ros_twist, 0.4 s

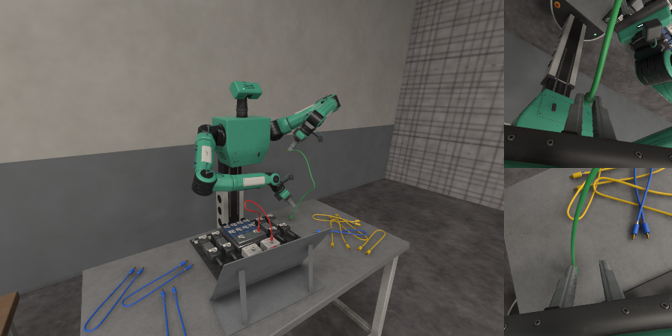R 462 81 134, 17 61 -78, 96 -27 0, 32. L 394 114 435, -51 -28 -82, 49 -87 0, 13. Base. Camera 1347 -788 706, -79 53 -29, 56 83 1

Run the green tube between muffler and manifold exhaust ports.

right_twist: {linear: {x: 0.000, y: 0.000, z: 0.000}, angular: {x: 0.00, y: 0.00, z: 0.00}}
right_gripper: {position: 0.032}
left_twist: {linear: {x: 0.000, y: 0.000, z: 0.000}, angular: {x: 0.00, y: 0.00, z: 0.00}}
left_gripper: {position: 0.000}
cmd_vel: {linear: {x: 0.000, y: 0.000}, angular: {z: 0.000}}
